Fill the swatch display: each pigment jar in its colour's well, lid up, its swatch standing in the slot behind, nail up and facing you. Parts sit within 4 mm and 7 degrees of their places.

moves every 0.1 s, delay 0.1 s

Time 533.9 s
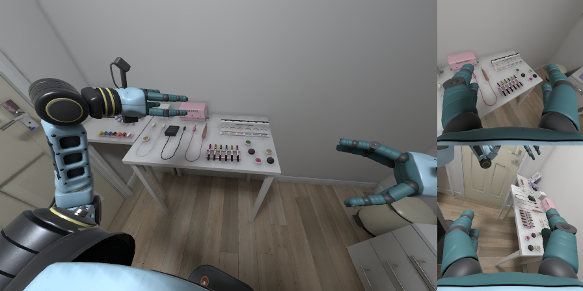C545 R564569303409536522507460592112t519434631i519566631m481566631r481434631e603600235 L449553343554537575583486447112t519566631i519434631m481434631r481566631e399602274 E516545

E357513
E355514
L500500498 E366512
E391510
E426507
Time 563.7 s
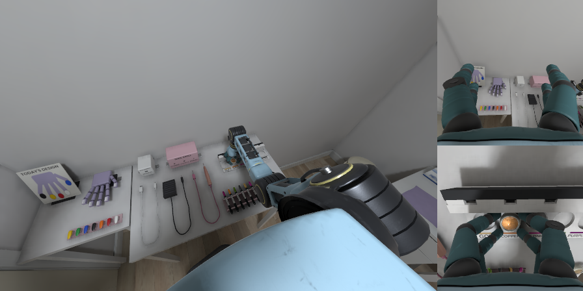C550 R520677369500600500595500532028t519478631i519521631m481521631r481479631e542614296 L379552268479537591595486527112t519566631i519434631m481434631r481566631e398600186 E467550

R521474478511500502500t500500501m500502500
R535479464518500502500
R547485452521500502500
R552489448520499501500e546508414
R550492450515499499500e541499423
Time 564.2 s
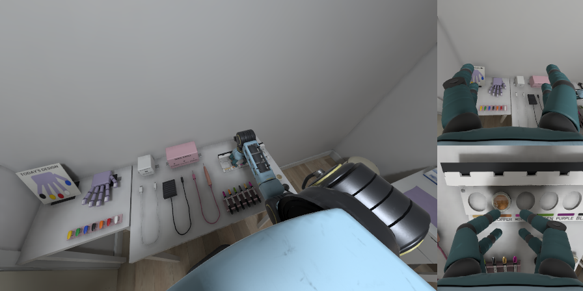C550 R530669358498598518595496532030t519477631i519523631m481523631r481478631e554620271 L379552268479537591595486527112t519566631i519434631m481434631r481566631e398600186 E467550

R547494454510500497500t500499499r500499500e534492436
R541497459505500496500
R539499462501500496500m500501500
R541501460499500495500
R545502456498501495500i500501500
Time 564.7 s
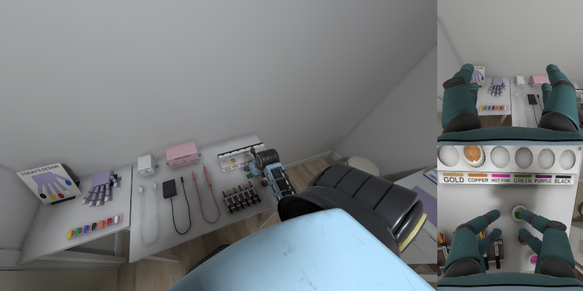C550 R546668343501596530594490532030t519477631i519523631m481523631r481477631e564618252 L379552268479537591595486527112t519566631i519434631m481434631r481566631e398600186 E467550

R549503452498502494500
R550504451498502493500e517474454
R544504456498502494500e514475460
R536504465499502494500e511478469
R523502478e506486481
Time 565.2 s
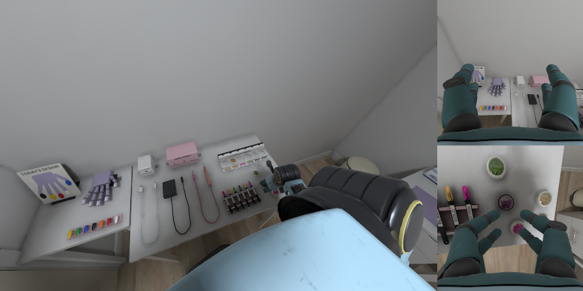C550 R564669325508596527594483530031t519477631i519524631m481524631r481477631e570609235 L379552268479537591595486527112t519566631i519434631m481434631r481566631e398600187 E467550

R512501489e503493490
Re501498497
hold
R501500500499500500500
hold
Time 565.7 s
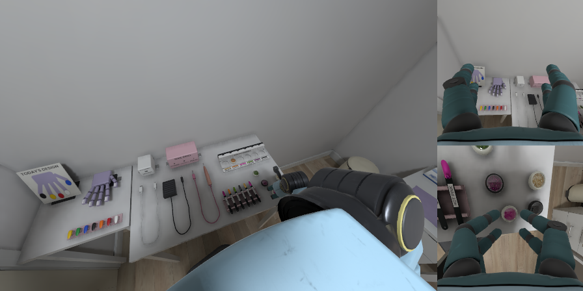C550 R570669320512596527594480529031t519477631i519524631m481524631r481477631e572605230 L379552268479537591595486527112t519566631i519434631m481434631r481566631e398600187 E467550

hold
hold
R502506502494500503500
R503511505487500506500
R504516508481500508500
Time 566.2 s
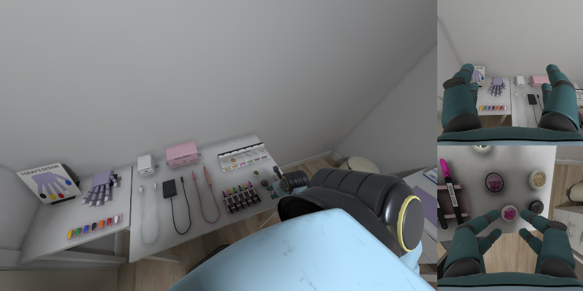C550 R570671320510597522594484530031t519477631i519524631m481524631r481477631e573607233 L379552268479537591595486527112t519566631i519434631m481434631r481566631e398600187 E467550

R505518509479500509500
R504521508483500507500
R503521506489500505500
R502516502494500503500
R501509500
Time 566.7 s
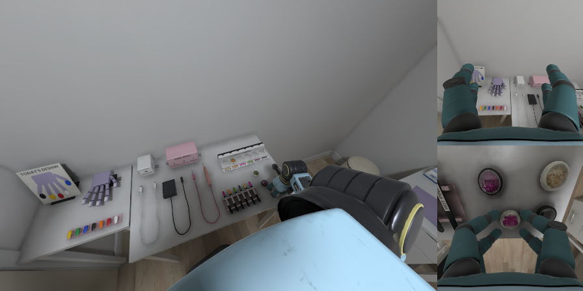C550 R571678322501600501595499532031t519477631i519524631m481524631r481477631e575611245 L379552268479537591595486527112t519566631i519434631m481434631r481566631e398600186 E467550

hold
Rt500504500i500496500m500496500r500504500
hold
Rm500496500
Rt500504500i500496500m500496500r500504500
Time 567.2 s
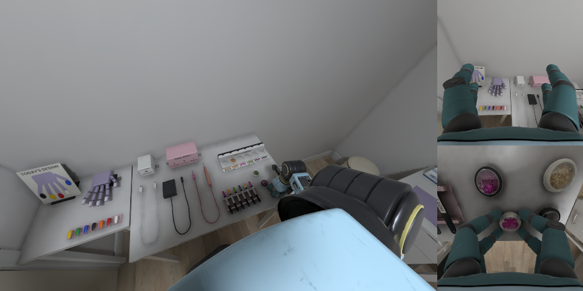C550 R571680322500600500595500532025t519480631i519521631m481521631r481480631e575612247 L379552268479537591595486527112t519566631i519434631m481434631r481566631e398600186 E467550

Ri500496500m500496500r500504500
Rt500504500i500496500m500496500
Rt500504500i500496500m500496500r500504500
Ri500496500m500496500r500504500
Rt500499500i500496500m500501500
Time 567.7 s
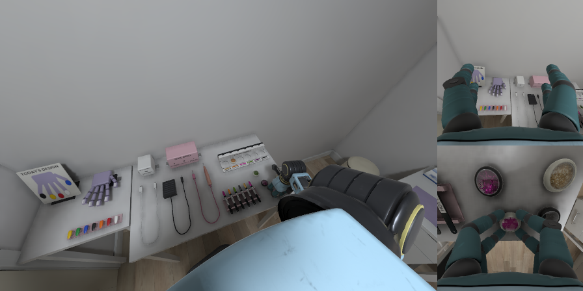C550 R571680322500600500595500532016t519485631i519516631m481516631r481484631e575612247 L379552268479537591595486527112t519566631i519434631m481434631r481566631e398600186 E467550

Rt499500500i500499500m500499500r500501500
Rt500502499i500498499m500497499r500502499
hold
hold
hold
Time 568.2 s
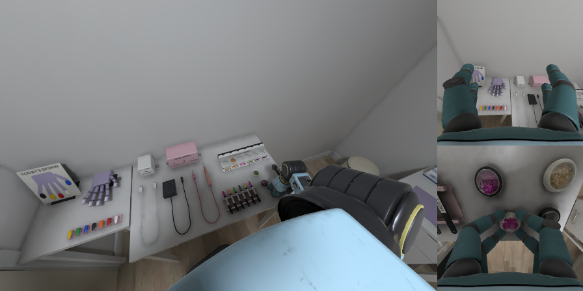C550 R571680322500600500595500532015t519485630i519516631m481516631r481485631e575612247 L379552268479537591595486527112t519566631i519434631m481434631r481566631e398600186 E467550

R499488502501500500500
R495477506503500500500
R485471518510500498500
R473473531516500497500
R464478542520499497500
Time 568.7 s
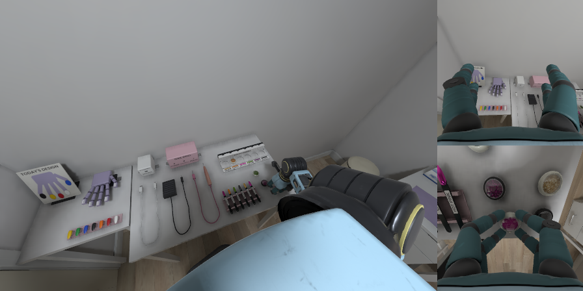C550 R569673325501600505595497532015t519485630i519516631m481516631r481485631e575612247 L379552268479537591595486527112t519566631i519434631m481434631r481566631e398600186 E467550

R460483547520499498500
R461488547516500499500e485511522
R463492544512500501500
R467496540507500502500
R470498537503499503500
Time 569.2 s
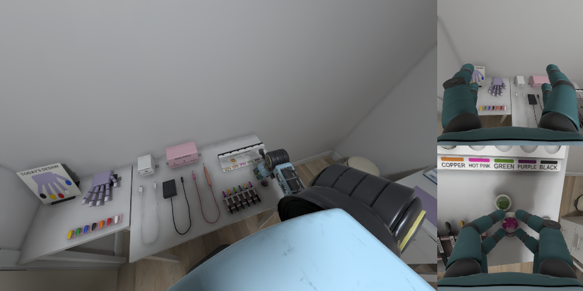C550 R554668344503596527595488530015t519485630i519516631m481516631r481485631e569616253 L379552268479537591595486528112t519566631i519434631m481434631r481566631e398600186 E467550

R468500540498499503500
R464502546494499503500
R460504550489500502500
R460506552485500502500
R466509545483500501500
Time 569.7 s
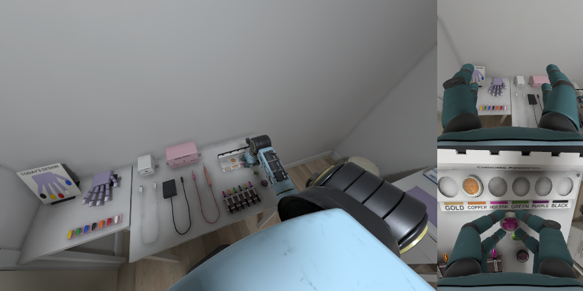C550 R540669361500598521595493532015t519485630i519516631m481516631r481485631e561619273 L379552268479537591595486528112t519566631i519434631m481434631r481566631e398600186 E467550

R474511536484500500500
R484514522487500500500
R492515512491500500500
R497515504495500500500
R500514500
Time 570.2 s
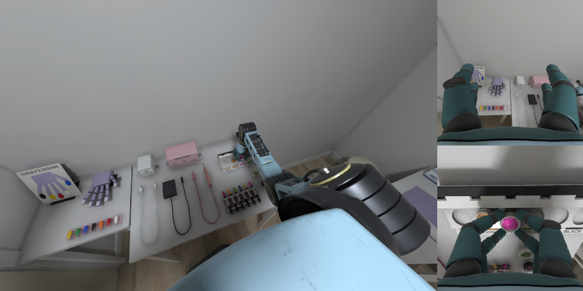C550 R531675373500600501595500532015t519485630i519516631m481516631r481485631e549612298 L379552268479537591595486528112t519566631i519434631m481434631r481566631e398600186 E467550

R501510499
hold
hold
hold
hold
Rt500501500i500499500m500499500r500501500
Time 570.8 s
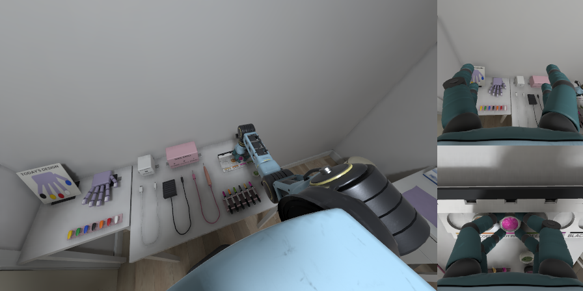C550 R531677373500600500595500532015t519485630i519516631m481516631r481485631e548612299 L379552268479537591595486527112t519566631i519434631m481434631r481566631e398600186 E467550

Rt500501500i500500501m500500501r500500501
Rt500498500i500502500m500502500r500498500
Rt500495500i500505500m500505500r500495500
hold
hold
Rt500498500i500504500m500504500r500496500
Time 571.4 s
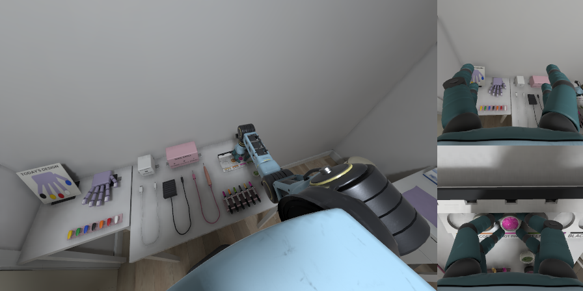C550 R531677373500600500595500532022t519481630i519519631m481518630r481482630e548612299 L379552268479537591595486527112t519566631i519434631m481434631r481566631e398600186 E467550

Rt500498500
R502494497i500503500m500504500r500497500
R504482494502500500500
R513476482505500500500t500498501i500502501m500503501r500497501
R525479465511500500500m500501501r500498501e532519448
R536487449515500499500
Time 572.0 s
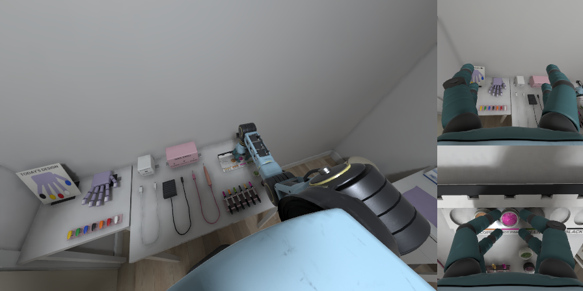C550 R533673370500600503595499532029t519478631i519522631m481523631r481478631e553615291 L379552268479537591595486527112t519566631i519434631m481434631r481566631e398600186 E467550

R542492440518500499500t500499500i500501500r500499500
R541494442517500499500t500499500m500501500r500499500
R536495449515500499500
R527496464511500499500
R516498478
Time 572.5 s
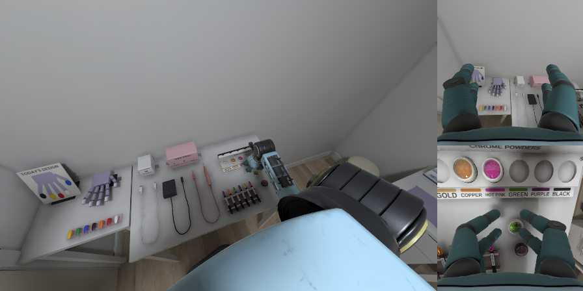C550 R546670352501597524595492531031t519476631i519524631m481524631r481476631e564619265 L379552268479537591595486527112t519566631i519434631m481434631r481566631e398600187 E467550

R508499490
hold
R502500499
hold
R501501500499500500500
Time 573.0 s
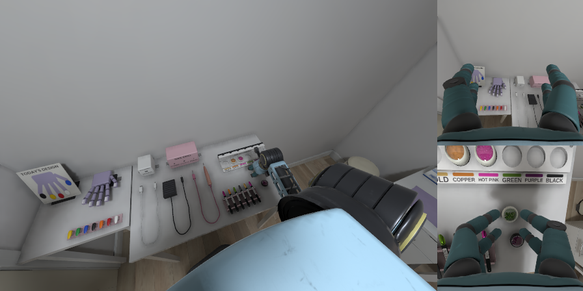C550 R550669347501596529595489531031t519476631i519524631m481524631r481476631e567617256 L379552268479537591595486527112t519566631i519434631m481434631r481566631e398600186 E467550

R501505502493500500500
R502510505486500500500
R502515508480500501500
R503518509478501501500
R502520508482501501500
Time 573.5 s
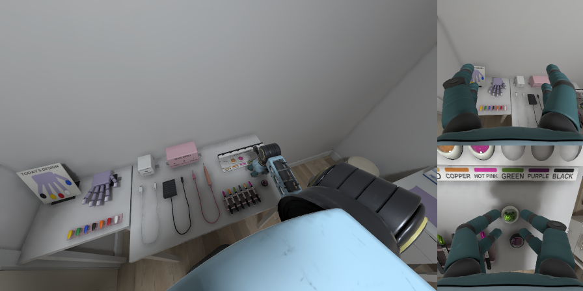C550 R551673348501599515595494532031t519476631i519524631m481524631r481476631e566618263 L379552268479537591595486527112t519566631i519434631m481434631r481566631e398600187 E467550

R502521505487500500500
R501516501
R501509500497500500500
R501503499
Rt500505500i500495500m500494500r500505500
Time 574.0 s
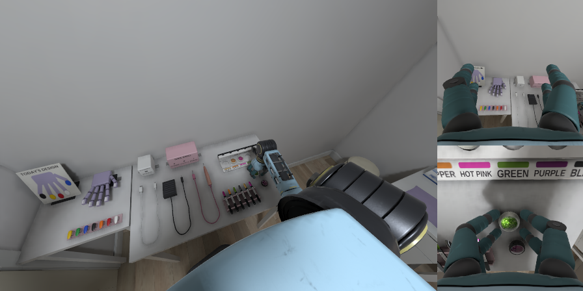C550 R551679349501600500595499532031t519476631i519524631m481524631r481476631e564618274 L379552268479537591595486527112t519566631i519434631m481434631r481566631e398600186 E467550

hold
Rt500505500i500495500r500505500
Rt500505500i500495500m500494500r500505500
Rt500505500i500495500m500494500r500505500
Rt500505500i500495500r500505500
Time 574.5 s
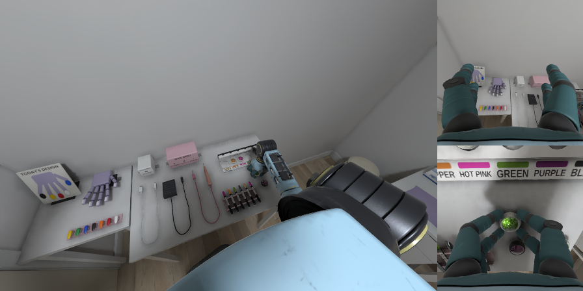C550 R551680349501600500595499532018t519483631i519517631m481517631r481483631e564618274 L379552268479537591595486527112t519566631i519434631m481434631r481566631e398600186 E467550

Rt500501500i500495500m500499500r500505500
Rt500501500i500499500m500498500r500501500
Rt499503498i500496498m500495498r500503498
hold
Rr500503499
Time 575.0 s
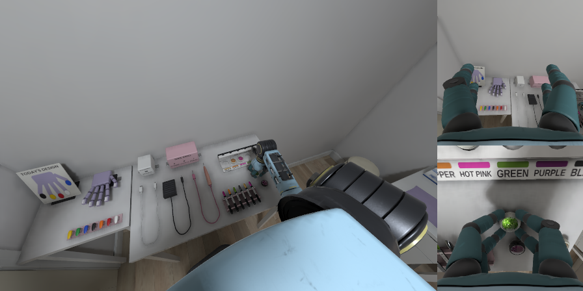C550 R551679349501600500595499532015t519485631i519516631m481516632r481485631e564618274 L379552268479537591595486527112t519566631i519434631m481434631r481566631e398600186 E467550

Rt500503499i500497499
hold
hold
R500487502502500500500
R498475507505500500500
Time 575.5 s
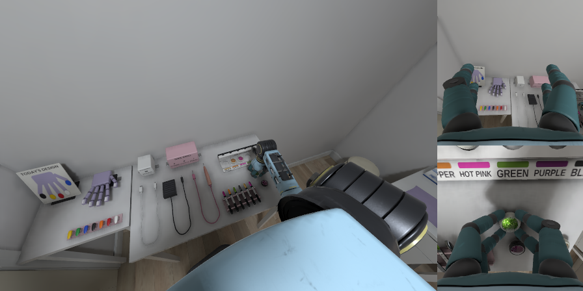C550 R551679349501600500595499532015t519485631i519515631m481515631r481485631e564618274 L379552268479537591595486527112t519566631i519434631m481434631r481566631e398600186 E467550

R493468522514500500500e504499498
R488470537522499501500
R484479552517499501500
R482490560506499501500
R483502557492500501500
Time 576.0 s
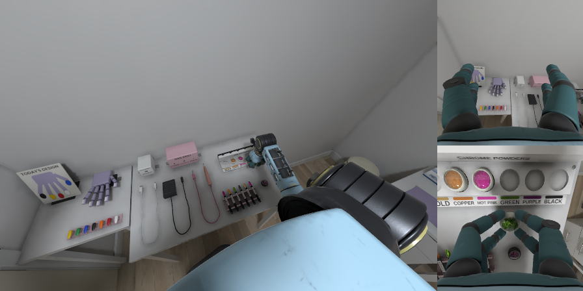C550 R546669365500598518595494532015t519485631i519515631m481515631r481485631e562617280 L379552268479537591595486527112t519566631i519434631m481434631r481566631e398600187 E467550

R487510548485500500500
R492515531485500500500
R496516515488500500500
R499515505
R500514500
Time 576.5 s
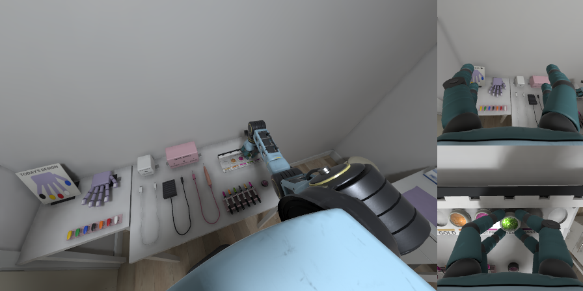C550 R543674376500600502595500532015t519485631i519515631m481515631r481485631e555611299 L379552268479537591595486528112t519566631i519434631m481434631r481566631e398600186 E467550

hold
hold
R500502500
hold
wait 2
Rt500501500i500499500m500498500r500502500
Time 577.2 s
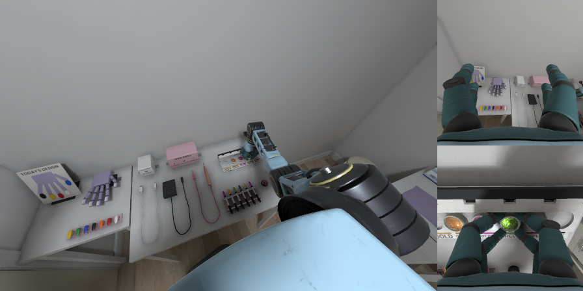C550 R543677377500600500595500532015t519485631i519515631m481515631r481485631e554609302 L379552268479537591595486527112t519566631i519434631m481434631r481566631e398600186 E467550

Rt500499500i500499500m500500501r500499500
Rt500498500i500502500m500502500r500498500
Rt500496500i500504500m500505500r500495500
Rt500494500i500507500m500508500r500493500
Rt500494500i500507500m500508500r500493500
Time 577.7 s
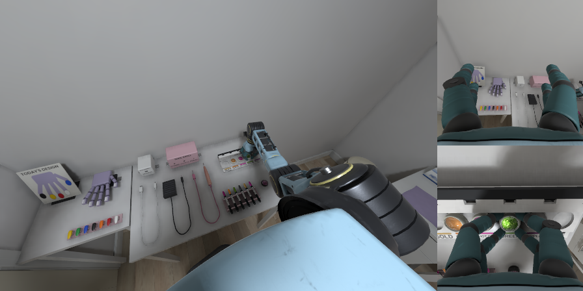C550 R543677377500600500595500532019t519482631i519517631m481516631r481483631e554609302 L379552268479537591595486527112t519566631i519434631m481434631r481566631e398600186 E467550

Rt500494500i500507500m500508500r500493500
hold
R501495497r500496500
R501484495
R505478485502500500500t500502500i500497500m500497500r500503500
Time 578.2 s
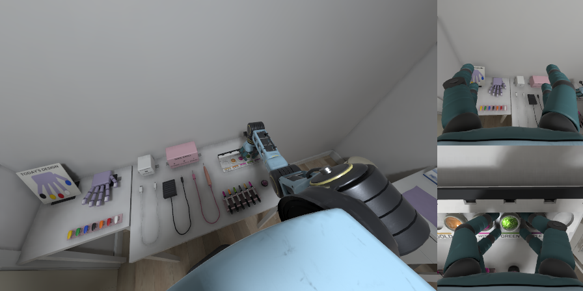C550 R543677377500600500595500532033t519476631i519524631m481525631r481476631e554610302 L379552268479537591595486527112t519566631i519434631m481434631r481566631e398600186 E467550

R511480469505500499500i500496500m500496500
R518486452508500498500t500501500i500498500m500498500r500502500
R522492441510500498500t500502500i500497500m500497500r500502500
R523495437511500498500m500499500
R523497436511500498500t500501500i500499500m500499500r500501500e528505421
